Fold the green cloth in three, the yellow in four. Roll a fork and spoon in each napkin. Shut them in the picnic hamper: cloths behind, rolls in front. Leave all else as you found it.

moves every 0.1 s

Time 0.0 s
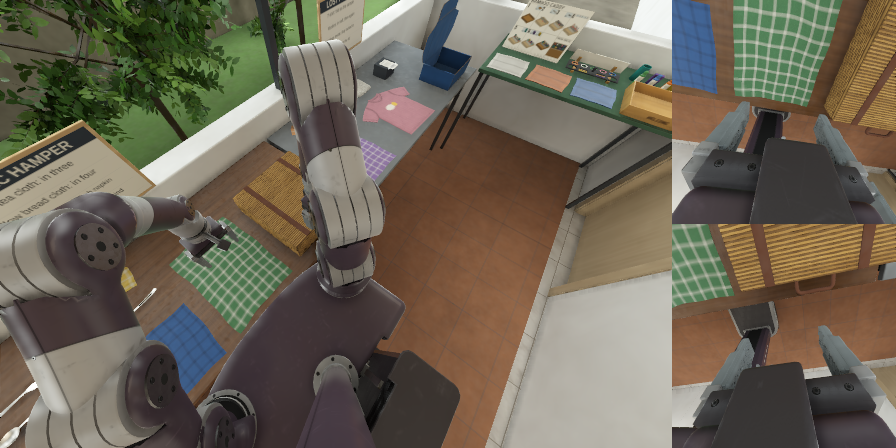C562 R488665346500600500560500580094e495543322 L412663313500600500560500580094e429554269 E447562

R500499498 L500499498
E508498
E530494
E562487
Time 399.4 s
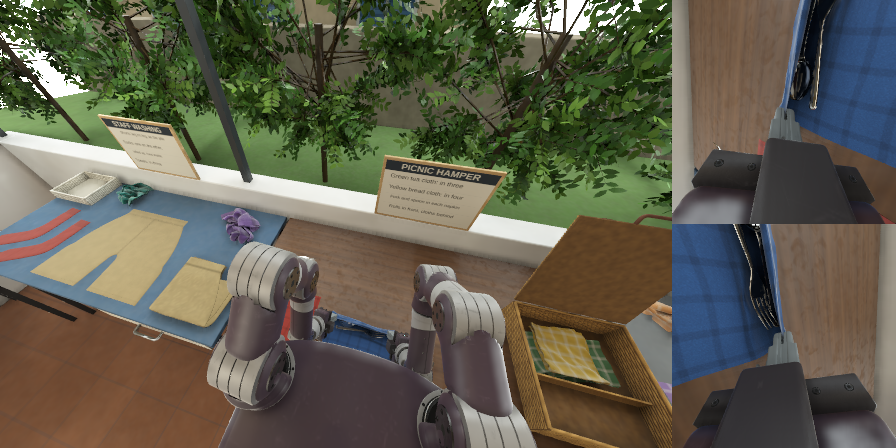C548 R552729315491575566522437575002e561631315 L497731331543575551478563426002e477620316 E515548

R498503488509499498500 L495504487508501496500
R499503491507499499500e498514492 L496503490506500498500e496519503
R500502493505500499500 L497502492504500498500
R501501495
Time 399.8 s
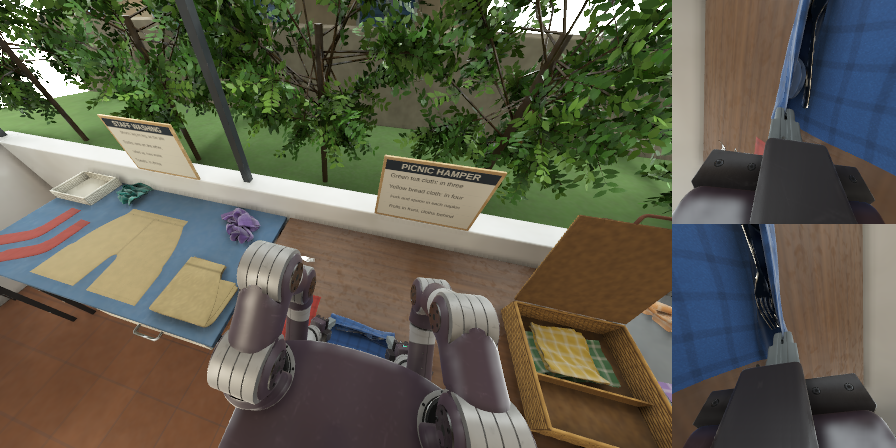C548 R551730311491568573520430568002e561638311 L496732327547568557480571432002e475627316 E515548

Re503507502
hold
hold
hold
hold
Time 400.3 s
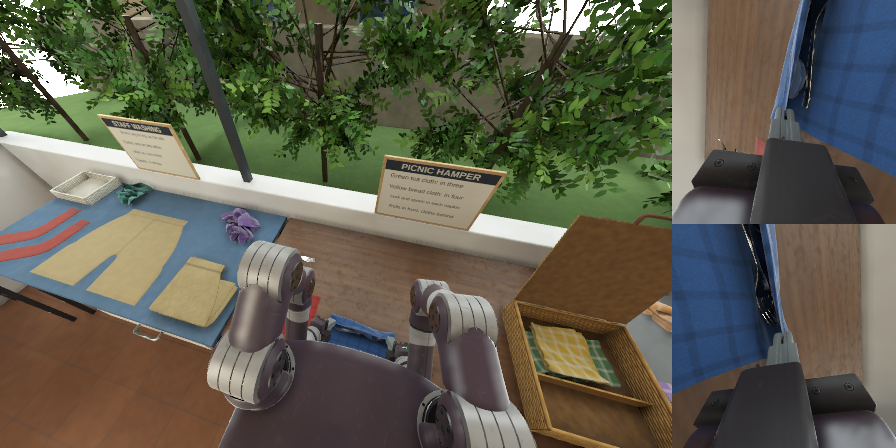C548 R551730311491567573520429568002e561639311 L496732327547567557480571432002e475627316 E515548

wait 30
R501501496 L498501496
R500502494501499500500 L497502494500500500500
R499503491 L496503490501501499500
R498504488502499500500 L495504487
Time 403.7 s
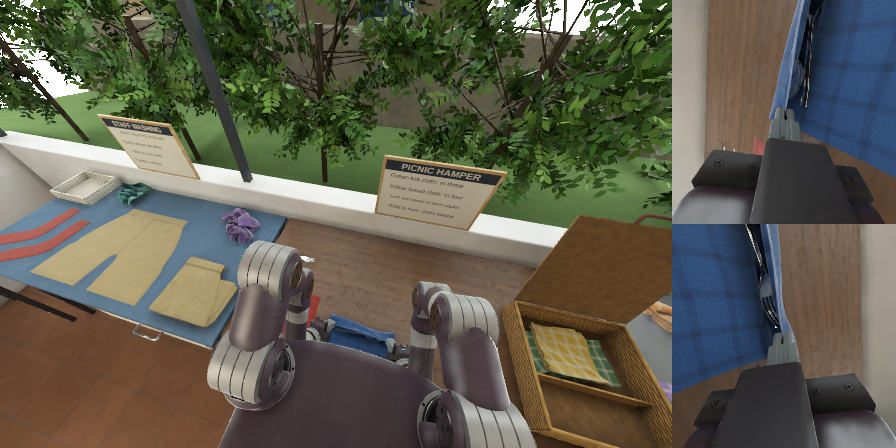C548 R550731309489567574520429567002e562641310 L496732326548566557480572433002e473629315 E515548

R498505486502499500500 L495506486501501499500
R498505487502499500500 L495506487501501498500
R499505490 L496505490
R499504493501500499500 L497503493
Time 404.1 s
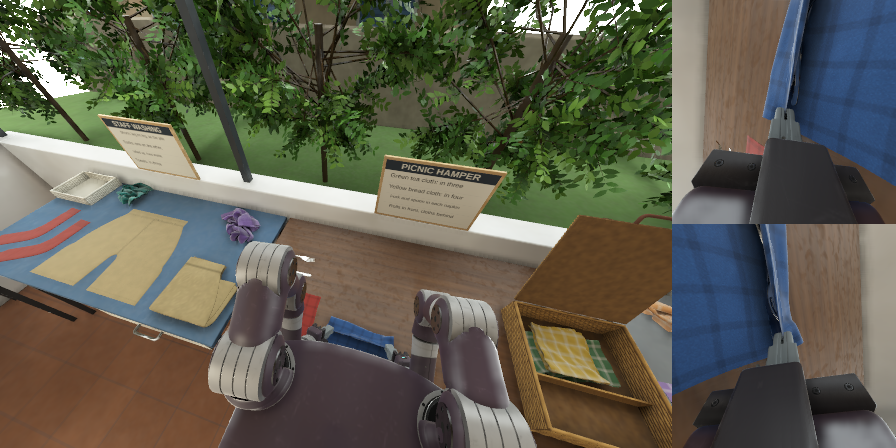C548 R549733305488565575519427566002e564646307 L494735321551565557481573434002e469634314 E515548

L498502496
hold
hold
hold
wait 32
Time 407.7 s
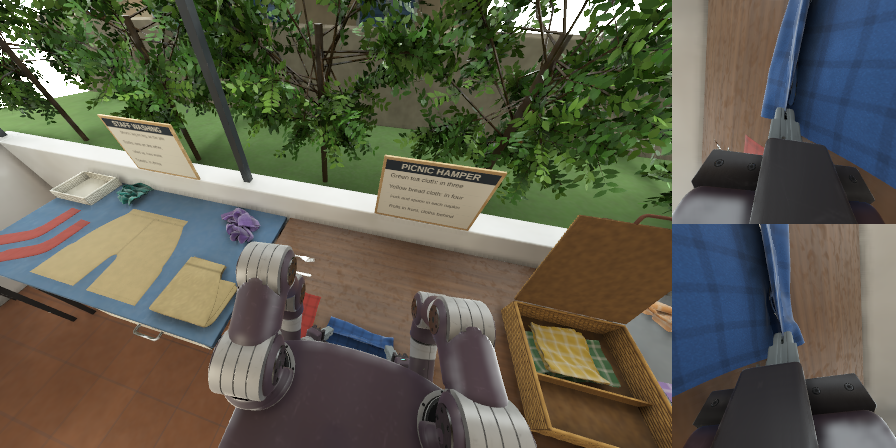C548 R548734304488564576519427565002e563647306 L494735320551565557481573434002e468634314 E515548

R502500498500500500510 L499500499500500500510
R502500498500500500505 L499500498500500500505
hold
Le503503503
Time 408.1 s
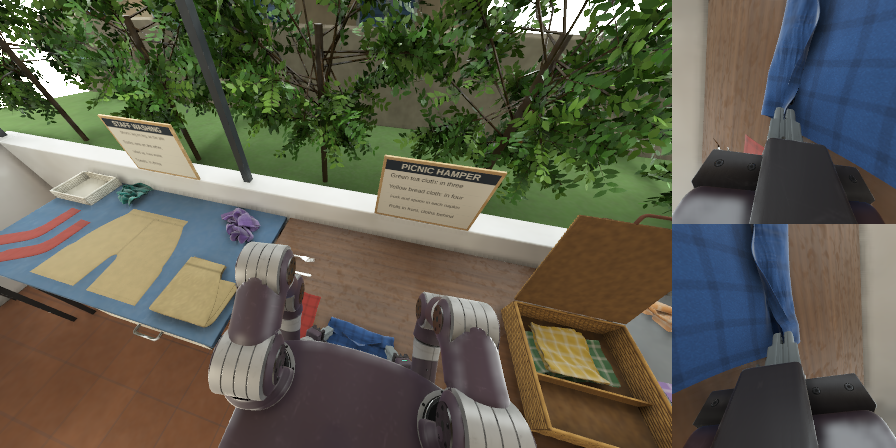C548 R549734304488564576519427565004e566647305 L494735320551565557481573434004e468634314 E515548

R499500499500500500510 L500499499500500500510
R499499499 Le504502504
R499497498500500500505 L500497498500500500503e505501505
R498494495497500500500e499499501 L500494494498500501500e504496507
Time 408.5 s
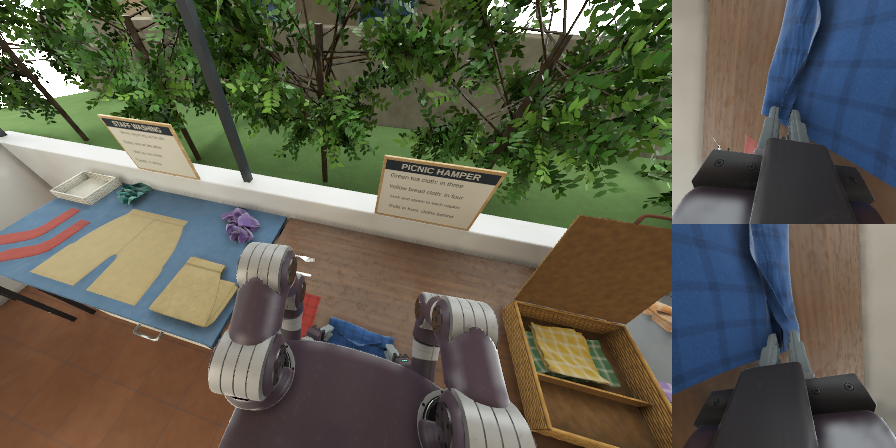C548 R549733304488564576519427565017e565647306 L494735320550565557481573434016e469635315 E515548

R498491492494500501500e499498504 L498491491495500501500e504489508
R497490491491501502500 L497490490491499503500
R497490491487501503506e490490509 L497490490488499504506e513478516
R497491492484501503500e497491511 L498491491485499506500e517475519
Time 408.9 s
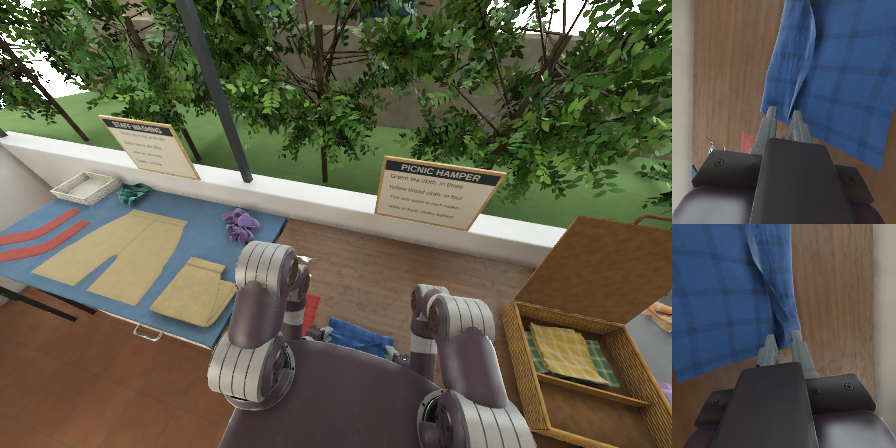C548 R548730300486573567522436574023e562643311 L493732316547573549479564426022e472629320 E515548

R498492493482501503500e503490514 L498492492484499507500e519471516
R498493493481501503500 L498494491483499508500
R497495492481502502500 L498495490483499509500
R497496491481502501500 L497496490484498509500
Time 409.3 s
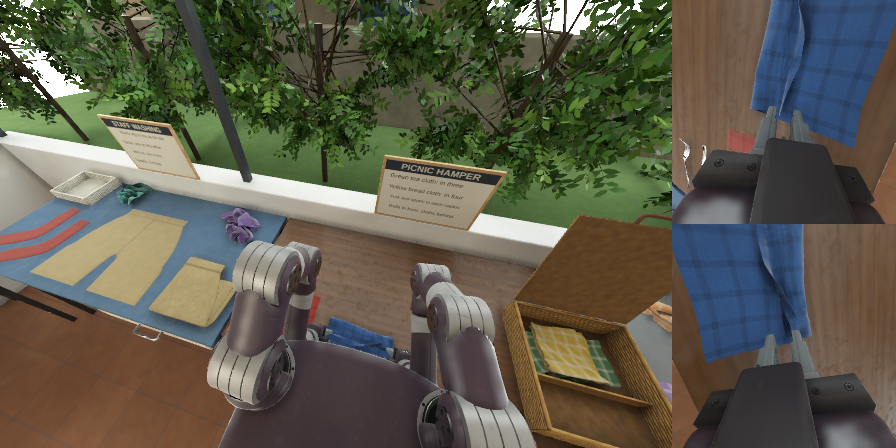C548 R546727297484587546525458587023e560631320 L492728313538587531474542413022e480616324 E515548

R497497489481502500505 L497498489485498510506
R496498489482502499500 L497499488485499511500
R496500488482502498500 L497499488486499512500
R496501487483502495500 L496500488489498513500
